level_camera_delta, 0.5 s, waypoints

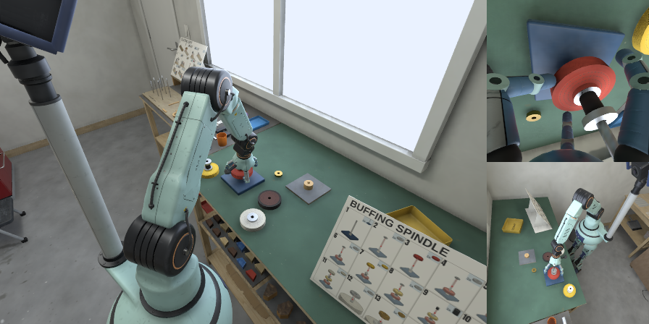R -47 764 904, -7 95 30, -23 -31 92, 104, tips 0 -26 133, 67 38 147, -68 37 147. Base. Camera 824, -4 61 79, 100 6 0

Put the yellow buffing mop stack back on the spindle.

R501486495500501500507t500463513i488494500m512494500 B500500500
